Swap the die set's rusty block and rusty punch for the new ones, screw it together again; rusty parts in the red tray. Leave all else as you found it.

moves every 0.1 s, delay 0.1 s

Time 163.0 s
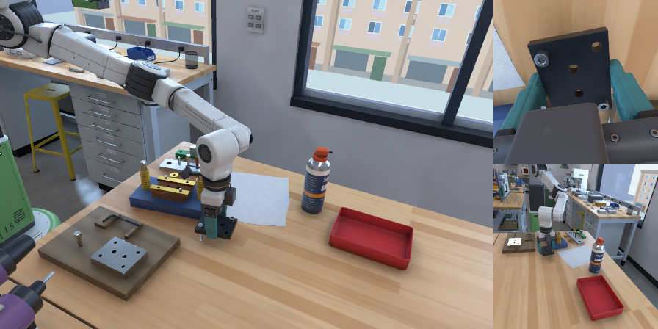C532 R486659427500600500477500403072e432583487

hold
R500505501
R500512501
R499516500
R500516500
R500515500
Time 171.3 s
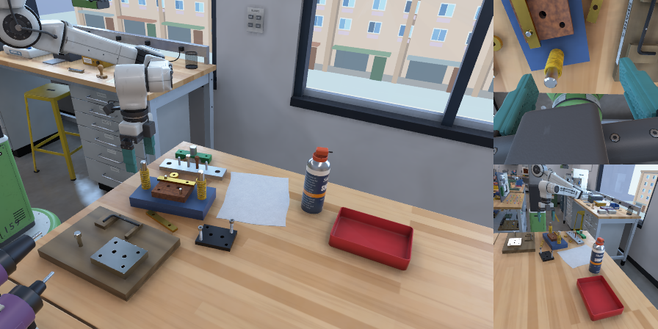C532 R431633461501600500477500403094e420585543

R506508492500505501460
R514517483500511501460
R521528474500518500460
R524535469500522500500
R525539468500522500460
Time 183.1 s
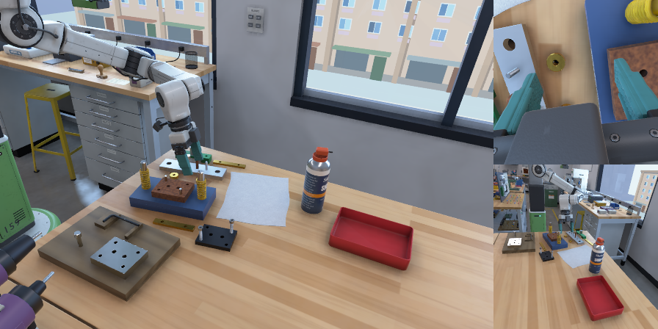C532 R462649482527596494476500403088e405590558

R473507458498500493500
R482508472498500495500
R491505486
R496502495
hold
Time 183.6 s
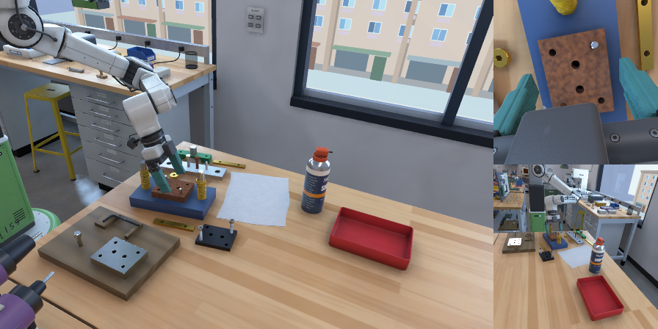C532 R451652466536593491477500403094e406597551

hold
hold
R500508500
R500516500e498504499
R500518500
R500515501
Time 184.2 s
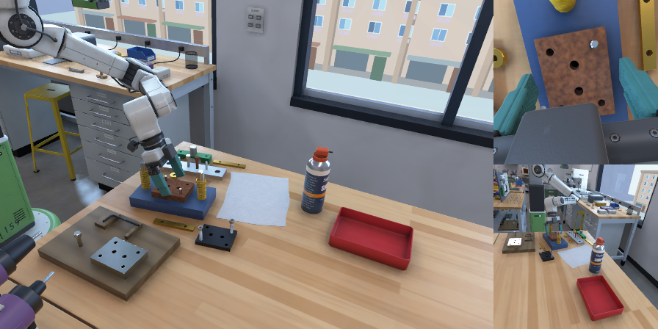C532 R451655466536593491476500403094e406598551

R500509500
hold
R500500500
R500500500500500500476
hold
hold
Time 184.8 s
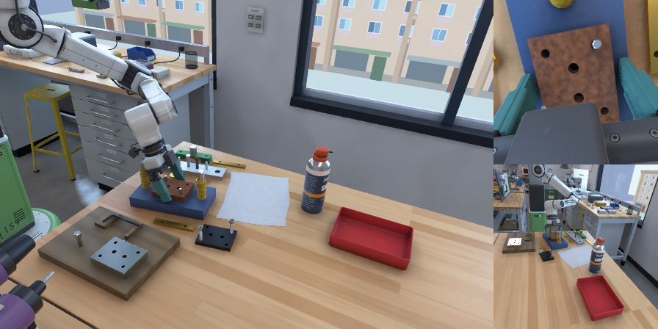C532 R451660466536593491476500403094e405600550

hold
hold
hold
hold
hold
R499487500
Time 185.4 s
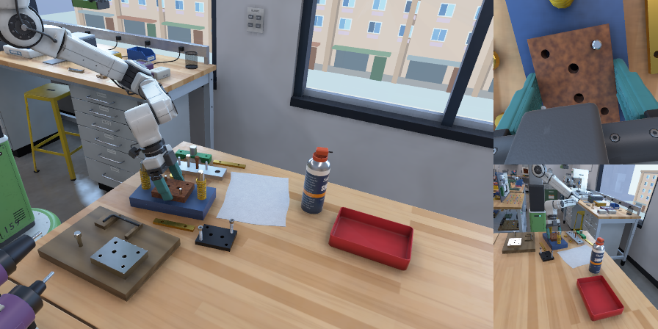C532 R451660466536593491476500403080e405600550

R499475500
R500463500
R499455500e511481503
R500444500e515475502
R504438499500498499500e519472499
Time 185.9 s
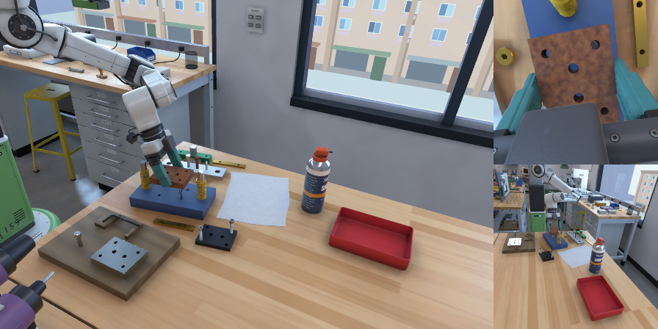C532 R451645466535593491476500403080e408595551

R522443495499489499500e526474487
R541453490498480499500e532476474
R556464487498473500500e534481463
R561473486498470499500e532483457
R563477485497468499500e530482454
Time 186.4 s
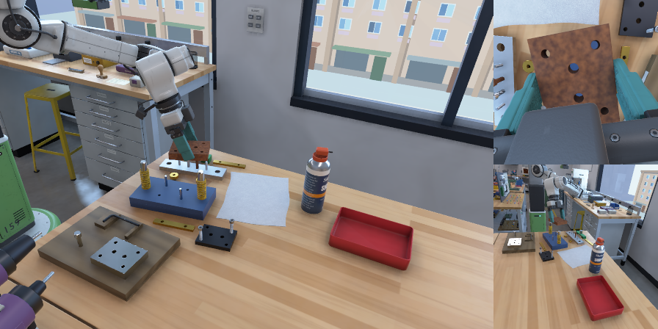C532 R469622462536593501507498400080e422583541

R564478485497468498500e528479451
R564477485498468498500e526475446
R562478485499469497500e522472443
R555479486499473497500e516472446
R547481489499477497500
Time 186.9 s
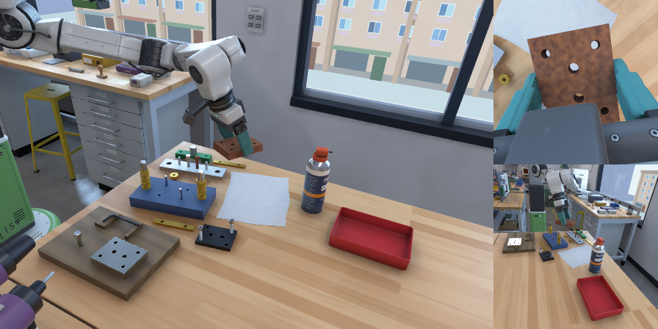C532 R499614454533593516556494417080e435572514

R541483491499479497500
R535485492499482497500
R528486493500486498500
R517489497500492498500
hold
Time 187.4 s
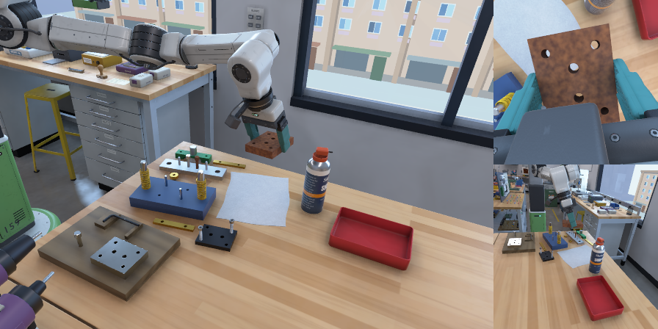C532 R520608448527593525582491443080e438558486

hold
hold
hold
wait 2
R499494500
hold
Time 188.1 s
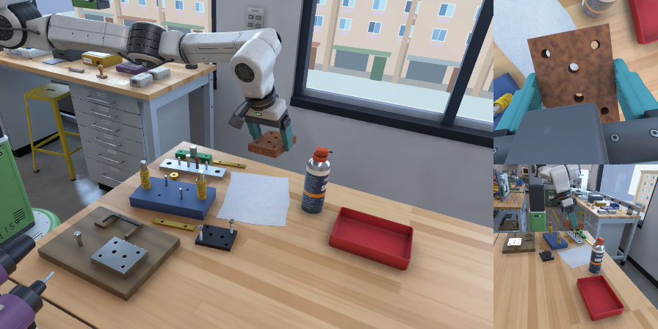C532 R521607448528593525582490444080e437557484

hold
hold
hold
B502500500
B506501500
R500496500 B510502500
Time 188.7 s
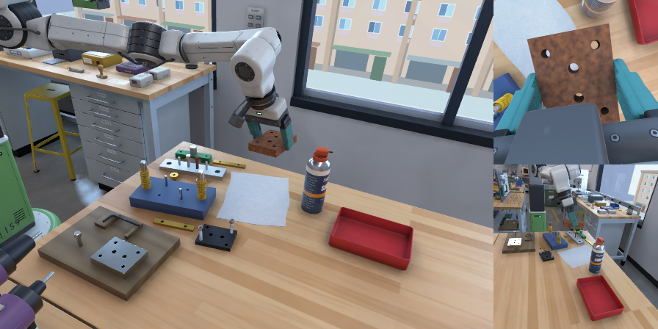C532 R521607448529592525582490444080e438557484

B514503500
B518503500
B522503500
B525504500
B527505500
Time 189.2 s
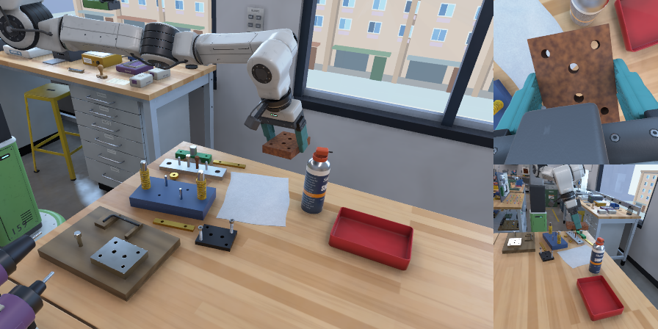C532 R531607446529593525582490444080e446557482

B530505500
B532505500
B533506500
B534506500
B535506500
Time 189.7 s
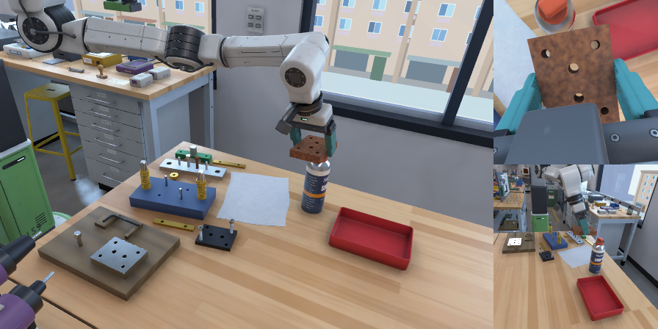C532 R548607442529593525582490444080e463557478

B535506500
B534506500
B533505500
B532505500
B529505500
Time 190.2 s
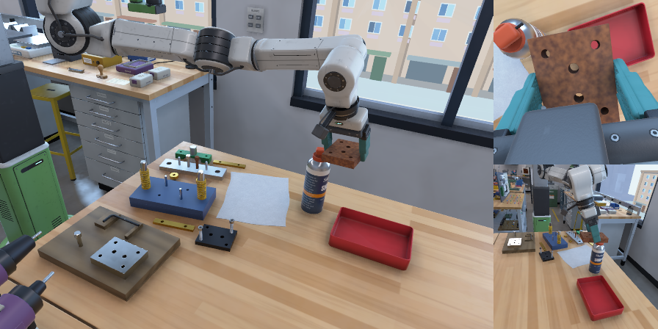C532 R566607438529593525582490444080e481557474

B527505500
B524504500
B520503500
B517503500
B513502500
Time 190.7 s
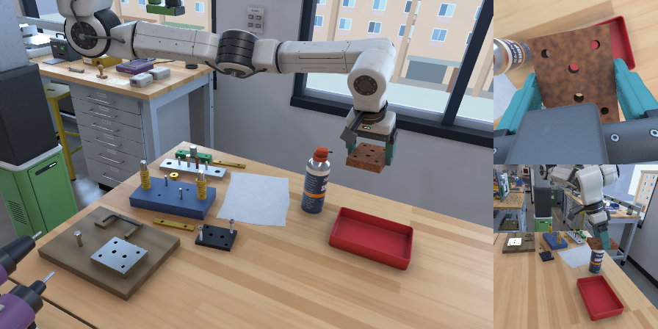C532 R579607435528593525582490444080e495557470

B509501500
hold
hold
hold
hold
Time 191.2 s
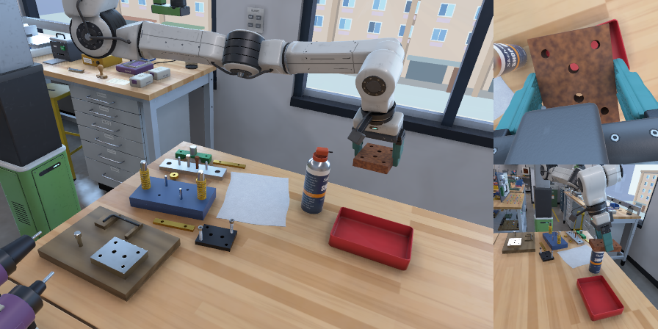C532 R582607434529593525582490444080e499557469

hold
R499497500
R499501500e500504501
R499507500e500510501
R499513500e500515500
R499517499e500517500
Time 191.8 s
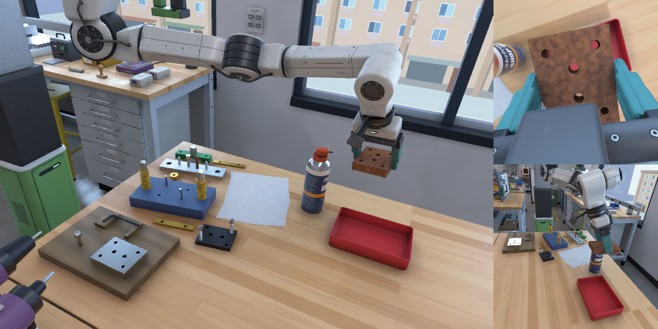C532 R582610434529593525582490444080e499559469

R499519499e500520500
R499518500e500522501
R499516500e500520500
R499513500e501515499
R499515499e500517500
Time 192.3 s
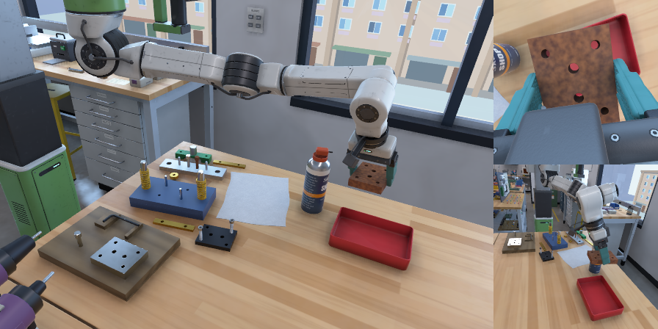C532 R582622434528593525582490444080e499570469

R499514500e501517500
R499516500e501519500
R500516500e500520500
R499516500e501519499
R499516499e500519500
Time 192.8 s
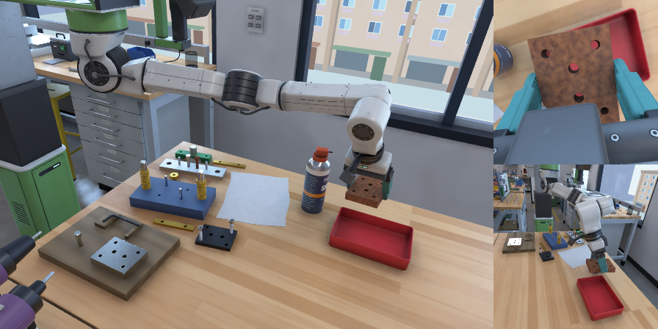C532 R583633434528593525582490444080e499580469

R499515499e500519500
R499516500e501518500
R499517500e501519500
R499518500e500523501
R499517499e500521500
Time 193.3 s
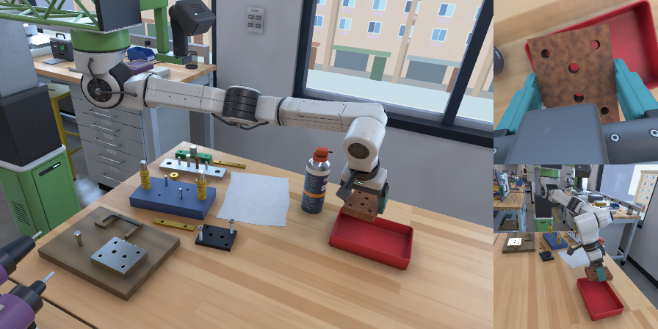C532 R582642434528592525582490444080e499591469

R499515499e500518500
R499514500e501517499
R499512500e501517500
R499508500e500515501
R500502500e500508500
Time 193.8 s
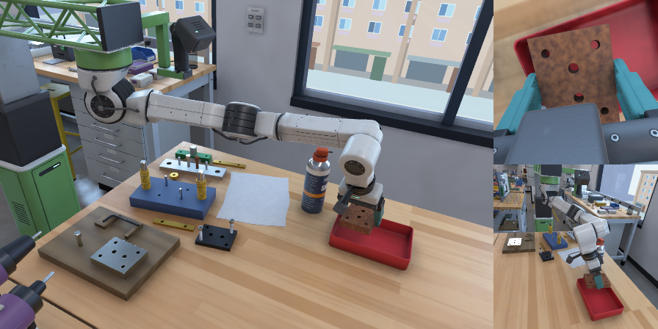C532 R582653434528593525582490444080e499602469

hold
hold
hold
hold
R501498499501500501500
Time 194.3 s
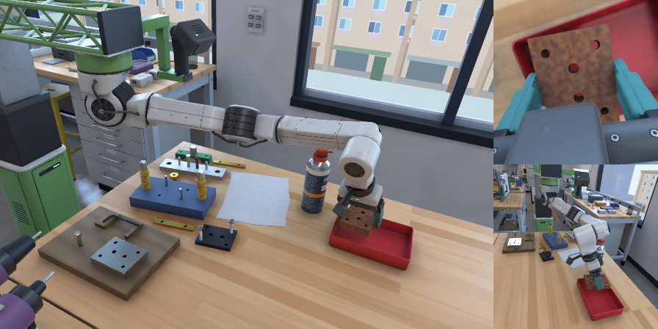C532 R582654434529593525582490444080e499604469

R503499498
R504498497501500501500
R504498498501500501500
R503498497501501502500
R501501497
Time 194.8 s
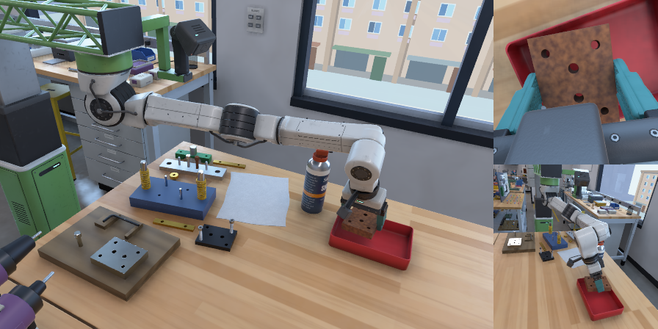C532 R584656433526593526582493444080e498600462

R499501499
R499502501
R500502500
R500501499
R499501499
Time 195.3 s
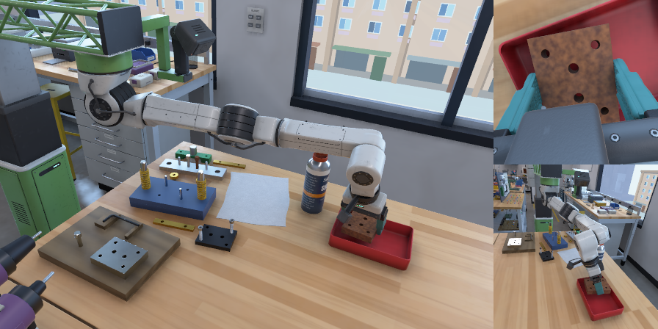C532 R585659433525593527582494443080e497599458

R499501500
R500502500
R500502500
R499502499
R499501499
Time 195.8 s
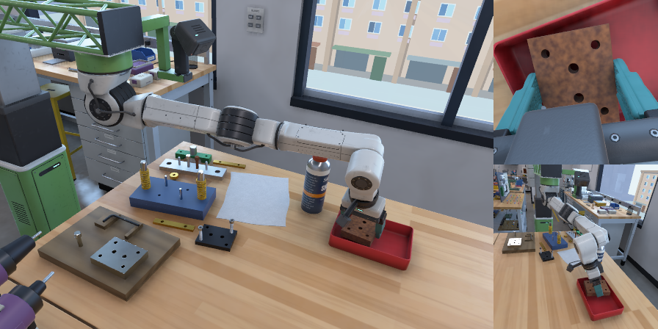C532 R585662433525593527582494443080e497601457

R499501499
R499501499
R500502499
R500502500e500502499
R500501500e500502500
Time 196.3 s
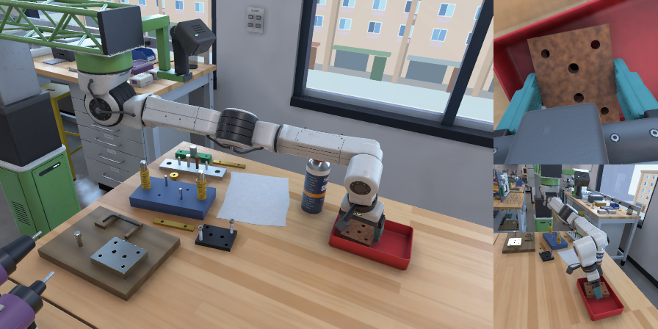C532 R584665433525593526582494443080e496602456

R500501501e499501499
R500501499e499499497
R499501499e499500498
R499503499e499501498
R499496500500500500500e500499501
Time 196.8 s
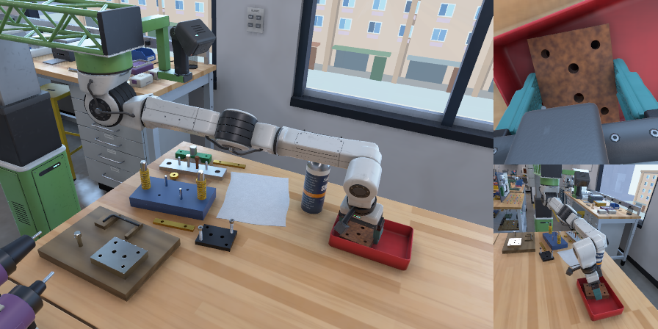C532 R584667433525593527582494443080e496602455

R500496499e500500502
Re499500503
hold
hold
R500496500
